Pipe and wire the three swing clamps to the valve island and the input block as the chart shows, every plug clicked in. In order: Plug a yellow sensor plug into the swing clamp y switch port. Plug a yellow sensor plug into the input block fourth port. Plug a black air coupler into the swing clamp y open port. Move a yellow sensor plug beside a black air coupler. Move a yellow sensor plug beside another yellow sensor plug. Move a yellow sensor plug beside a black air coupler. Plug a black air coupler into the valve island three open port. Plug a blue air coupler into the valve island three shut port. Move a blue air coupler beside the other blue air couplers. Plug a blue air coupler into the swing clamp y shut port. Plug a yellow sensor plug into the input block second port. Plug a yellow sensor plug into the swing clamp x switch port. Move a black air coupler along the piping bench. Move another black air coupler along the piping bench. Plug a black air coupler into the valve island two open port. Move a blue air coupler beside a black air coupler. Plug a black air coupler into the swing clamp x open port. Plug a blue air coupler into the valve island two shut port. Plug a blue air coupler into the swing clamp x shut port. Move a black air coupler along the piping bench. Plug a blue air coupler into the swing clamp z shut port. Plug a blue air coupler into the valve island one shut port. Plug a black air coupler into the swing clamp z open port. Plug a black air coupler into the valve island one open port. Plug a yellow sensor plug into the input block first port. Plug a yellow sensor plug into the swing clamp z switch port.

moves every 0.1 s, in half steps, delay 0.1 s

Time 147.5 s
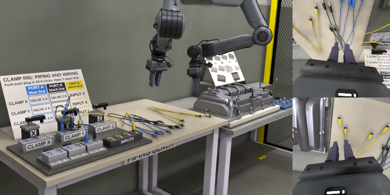C513 R573601725515599494459500409020e649521702 L510582664489597520412500452020e521507565

R509554495486498469500
R511554494486500469500
R508552493486500469500
R509548495487498471500
R508544498490498474500
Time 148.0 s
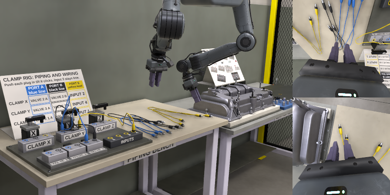C513 R575616723544588481460500408020e630529705 L510582664489597520412500452020e521507565

R506534498491498480500
R501520497494500487500
R502510499
hold
hold
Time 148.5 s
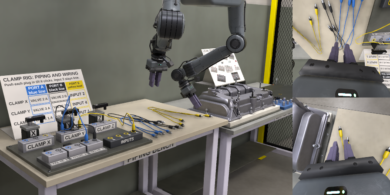C513 R576623723555580476461500408020e618531709 L510582664489597520412500452020e521507565

hold
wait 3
R518508492498500494500
R537518484494498489500
R546522479493498485500
R546524479495500485500
